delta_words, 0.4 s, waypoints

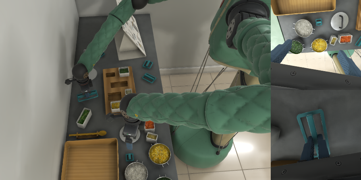R -295 1170 828, 0 100 1, -33 -1 95, 11. L -13 890 434, 0 100 0, 24 0 97, 110. Base. Camera 2017, 0 81 59, 100 1 0

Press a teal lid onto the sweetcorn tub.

R right 70 up 50 near 30 tipaway 0 close 10 L right 1 up 1 tipaway 0 B500501500
